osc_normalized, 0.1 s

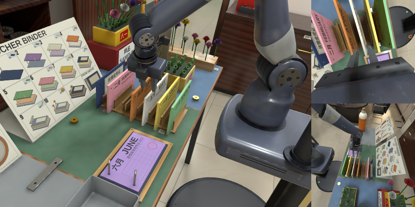R 426 94 166, -1 -34 -94, -100 0 1, 29. Base. Camera 158 784 621, 26 -77 -58, -91 -40 11

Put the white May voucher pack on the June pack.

[-0.001, 0.000, -0.042, 0.000, 0.000, 0.000, 0.47, 0.000, 0.000, 0.000]
